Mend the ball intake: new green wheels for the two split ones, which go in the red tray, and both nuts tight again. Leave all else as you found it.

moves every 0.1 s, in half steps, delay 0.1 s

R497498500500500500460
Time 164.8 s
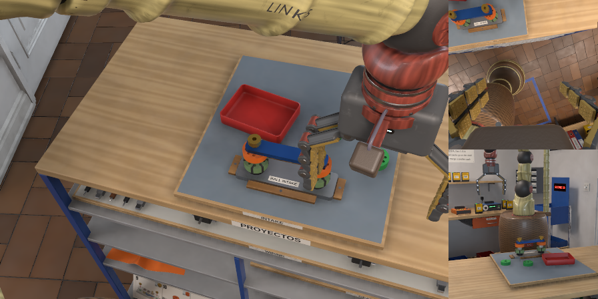C551 R530632337500600500590500456132e445520294

R496502508500516500460
R496508524500540500460
R494520545502568499500
R493536566502590499460
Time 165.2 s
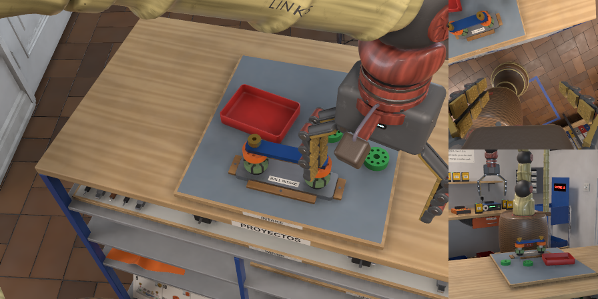C551 R530633340500600499580500440128e446520295

R491548577502604499460
R491554583503608500460
R489558581503610500460
R489560581503612500460
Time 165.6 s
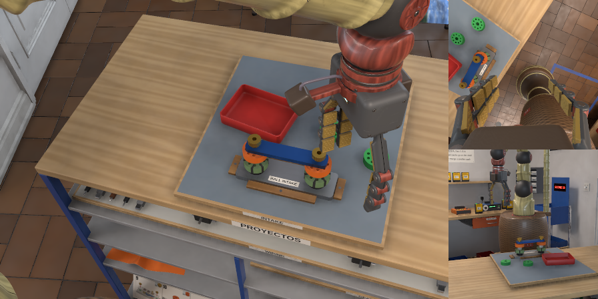C551 R528644356500600499520499402094e453523302

R489560584503614500460
R489562584503614500460
R490562586502614499500
R491566583502614499500
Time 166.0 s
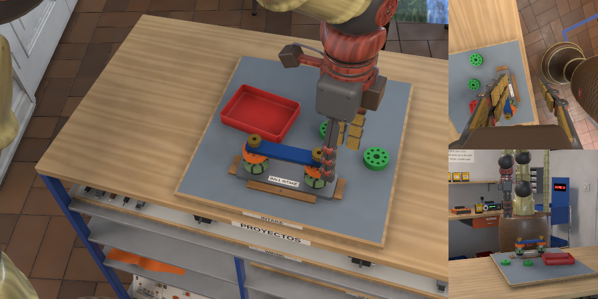C551 R526657374500600499444499417057e462527314

R489564581503614500500
R490562576504616499500
R493554566503618498500
R493546550502612499500
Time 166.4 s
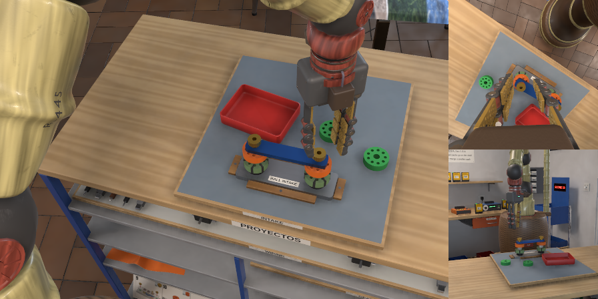C551 R524670390500600499401500484040e469534327

R495534536503592500500
R496522521503564500500
R498508507502532499500
hold
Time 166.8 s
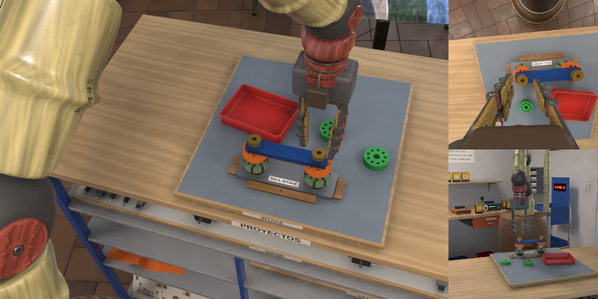C551 R523677397499600499409500541040e473539335

R499496498502502499500
hold
hold
hold
hold
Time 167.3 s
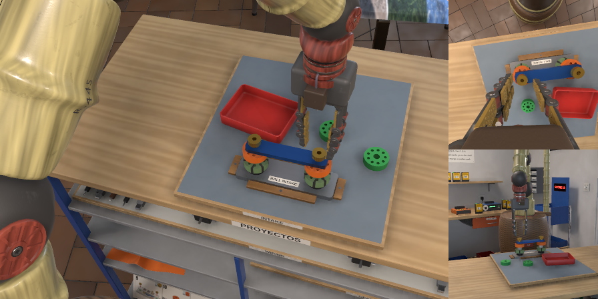C551 R523677397500600500410500543040e473540335

R500494497
R499494496
hold
hold
hold
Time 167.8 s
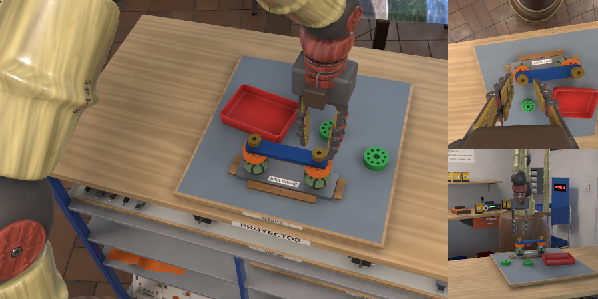C551 R524677397500600500410500543040e473539334

R500514500500502500500
R503530500500504500500
R502538499500504500500
R502530499500502500474
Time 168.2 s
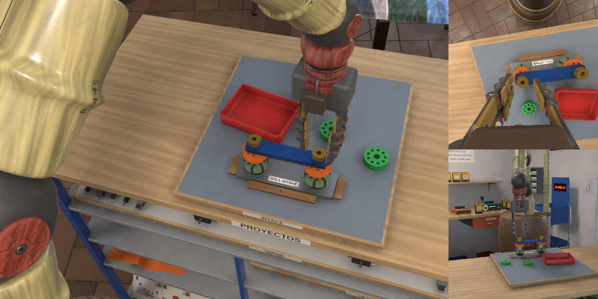C551 R524681397500600500410500544040e474541336

R498518497
R498506497
R499498498502500499500
hold
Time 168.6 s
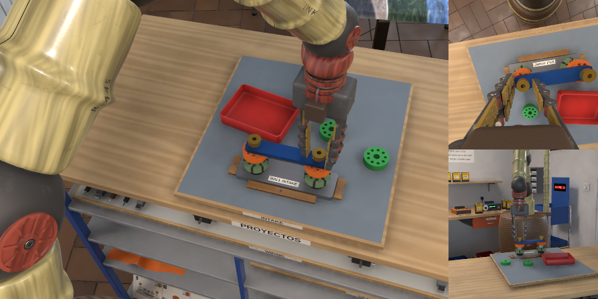C551 R524685397500600500411500545034e476543338

hold
hold
hold
hold
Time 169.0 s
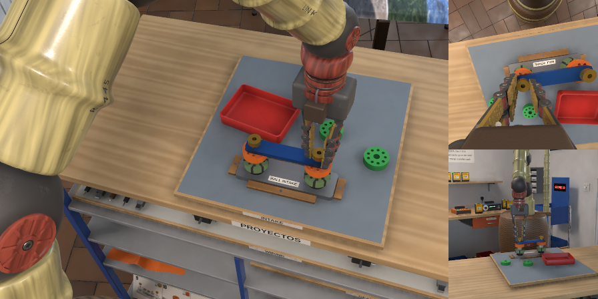C551 R524685397500600500410500545024e476543338

R499496498500450500500
R499496498500400500500
R499496498500374500500
R499496498500374500500
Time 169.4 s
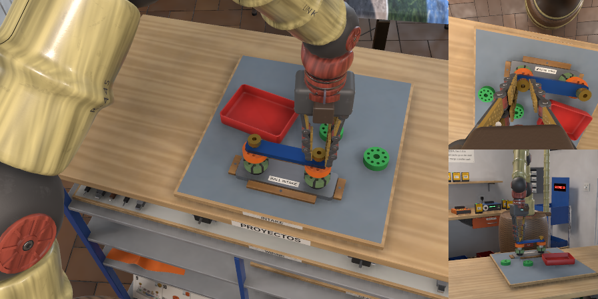C551 R524685397500600500400500502023e476543338

R499496498500374500500
R499496498500374500500
R500496500500372500500
R500496500502372499500
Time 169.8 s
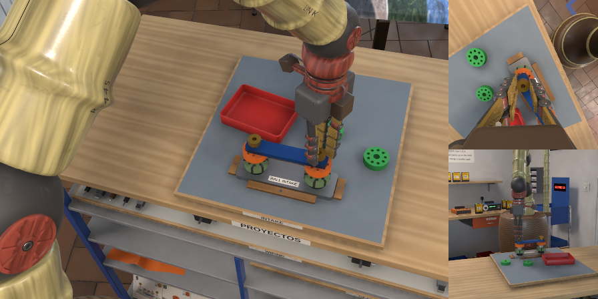C551 R524685397500600500435500424023e476543338

R500496500502372499500
R500496500500372497500
R498496501500372497500
R498496501500374500500
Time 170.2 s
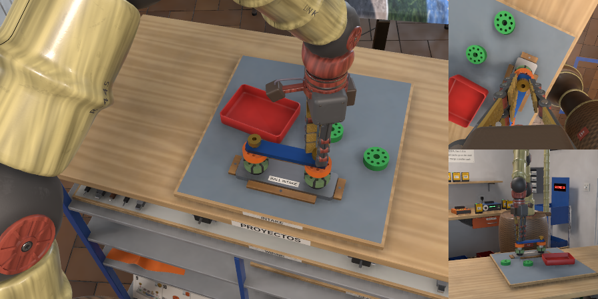C551 R524685397500600500520500402023e476543338

R498496501500374500500
R497496500500372500500
R497496500500372500500
R497496500500372500500
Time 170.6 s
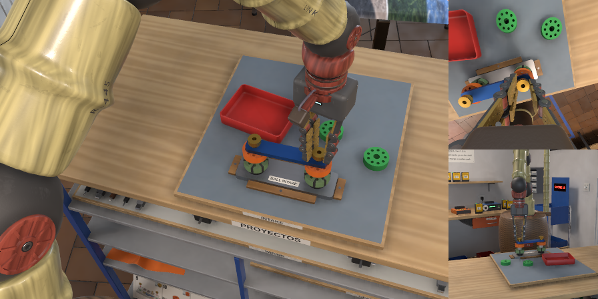C551 R524685397500600500589500454023e476543338

R496496498500374500500
R496496498502374499500
R496496498502372499500
R496496498499372498500
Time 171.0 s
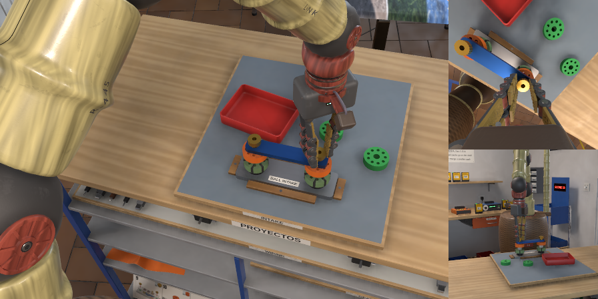C551 R524685397500600500592500540023e476543338

R496496498499372498500
R496496498500372500500
R496496498500372500500
R496496495500374500510
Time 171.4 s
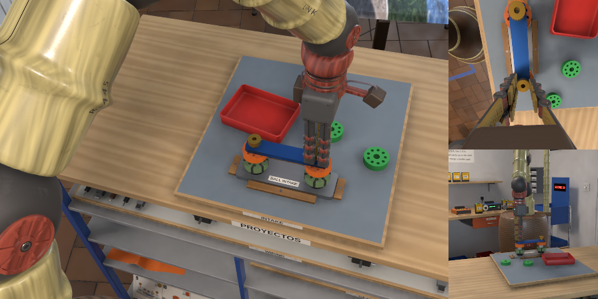C551 R524685397500600500526500597023e475543338

R498496497500374500500
R498496497500382500500
R498496497500422500500
R498496497500476500500
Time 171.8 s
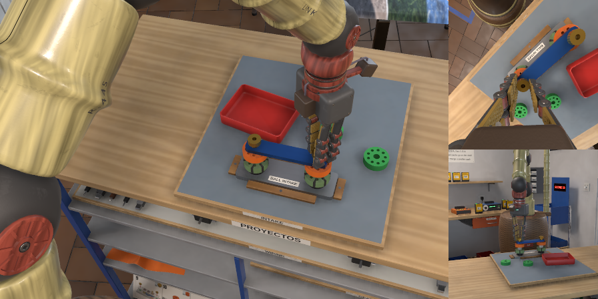C551 R524684397500600500445500584025e475543338

R499496498500544500500
R500498500500596500500
R500498500500622500500
R499498498500626500500
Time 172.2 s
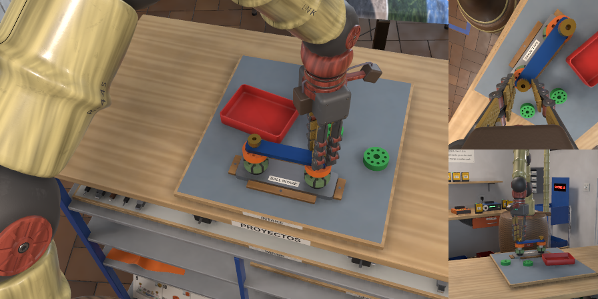C551 R524684397500600500480500598033e475543338

R499496498502628499500
R500496497502628499500
R499496498500626500500
R499496498501626502500
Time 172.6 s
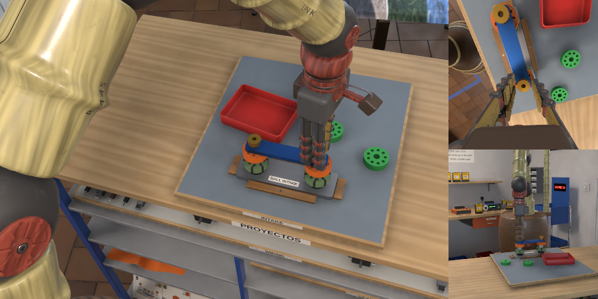C551 R524684397500600500564500577033e475543337

R499496498501628502500
R500496497500628500500
R499496498500628500500
R499498498500626500500
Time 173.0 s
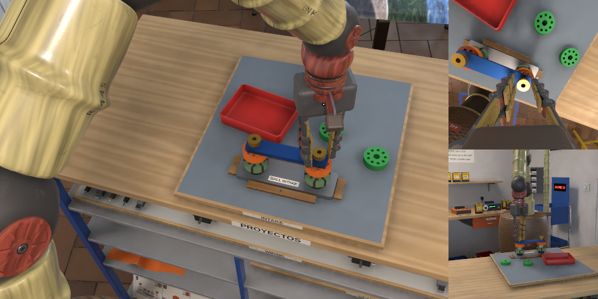C551 R524684397500600500600500499033e475543337

R498498497500626500500
R499496498500626500500
R499496498501628502500
R499496498501628502500
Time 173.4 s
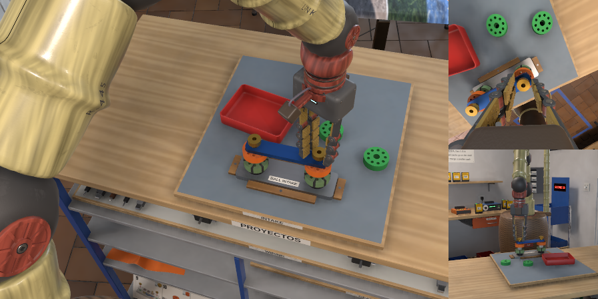C551 R524684397500600500562500421033e475544338

R499498498500628500500
R499496498500626500500
R499496498500626500500
R499496498502628499500
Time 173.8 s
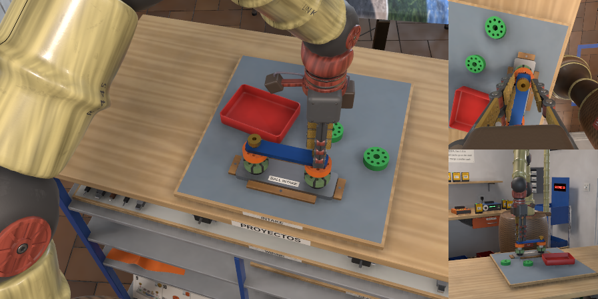C551 R524684397500600500477500403033e475544338

R499498498502628499500
R498498497500628500500
R499496498501626502500
R499496498501626502485
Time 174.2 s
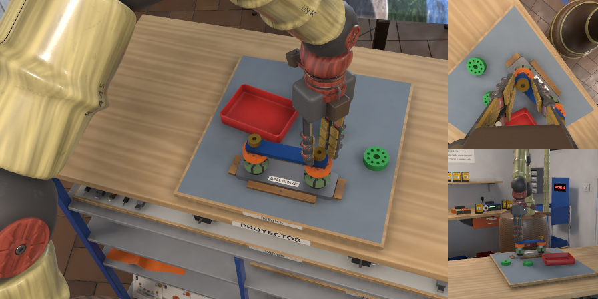C551 R524684397500600500410500457033e475544337

R499496498500628500500
R499498498500620500500
R499498498500578500500
Re507496510
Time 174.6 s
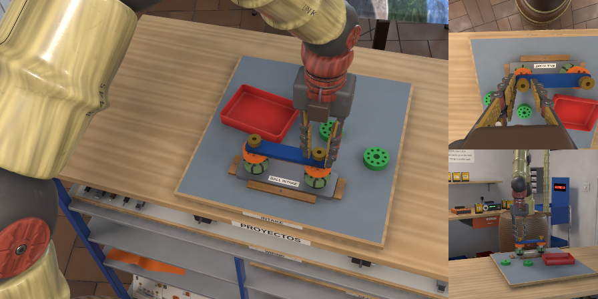C551 R524684397500600500408500539027e475544337

hold
hold
R499496498500500500493
hold
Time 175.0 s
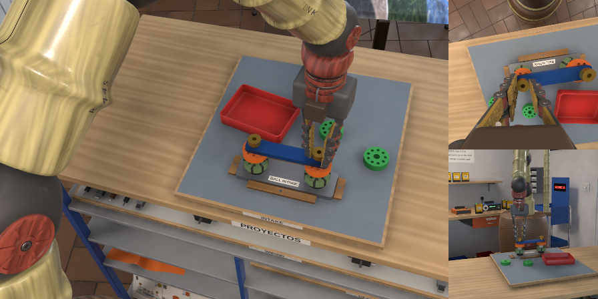C551 R524684397500600500410500545023e475543338

hold
R499496498500450500500
R499496498500400500500
R499496498500374500500
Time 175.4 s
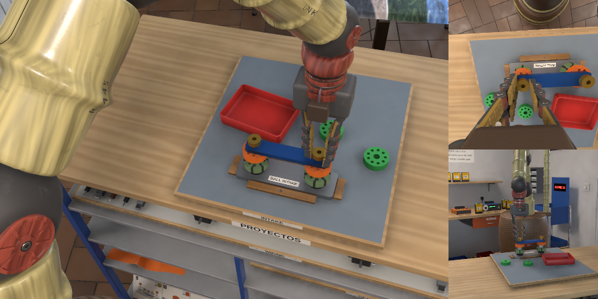C551 R524684397500600500403500524023e476543338

R499496498502374499500
R499496498502374499500
R499496498499372498500
R499496498499372498500
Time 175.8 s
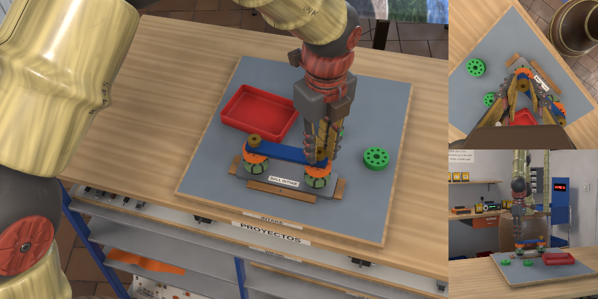C551 R524684397500600500420500440023e476543338

R499496498502372499500
R499496498500374500500
R497496500500374500500
R497496500500372500500
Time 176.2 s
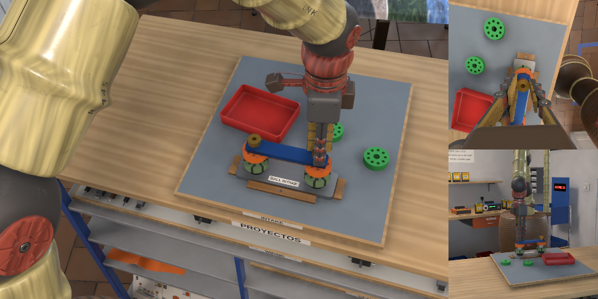C551 R524684397500600500497500400023e475543338

R497496500500372500500
R497496500500372500500
R497496500500374500500
R497496500500374500500
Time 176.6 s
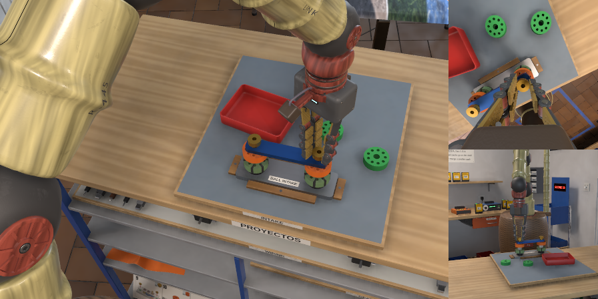C551 R524684397500600500576500435023e475543338

R496496498500372500500
R496496498500372500500
R496496498499372498500
R496496498499372498500
